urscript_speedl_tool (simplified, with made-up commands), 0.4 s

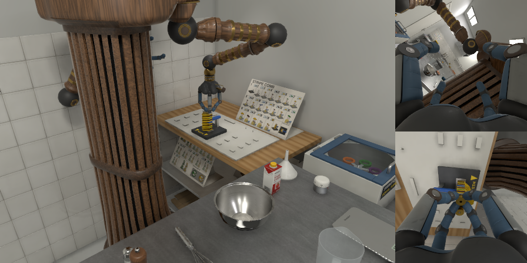R 57 675 1699, 0 100 0, -100 0 2, 19, tips 0 -21 178, 20 0 178, 0 18 178, -19 -1 178. L -263 329 1668, 66 -30 -69, 3 -90 43, 138, tips 0 79 179, 78 0 179, 0 -79 179, -78 0 179. Base. Camera 1714, -1 44 90, 100 2 0

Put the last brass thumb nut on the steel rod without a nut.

right: speedl(in_tool([0.000, -0.001, -0.001, -0.01, 0.00, 0.95]), a=5)
right: rq_move(248)
right: set_thumb([0.003, -0.020, 0.011])
right: set_index([0.030, 0.003, 0.017])
right: set_middle([0.003, 0.033, 0.018])
right: set_ring([-0.026, -0.004, 0.012])
left: speedl(in_tool([0.000, 0.000, 0.001, 0.00, 0.00, 0.00]), a=5)
left: rq_move(75)
left: set_thumb([0.000, 0.000, 0.000])
left: set_index([0.000, 0.000, 0.000])
left: set_middle([0.000, 0.000, 0.000])
left: set_ring([0.000, 0.000, 0.000])
set_base([0.000, 0.000, 0.000])
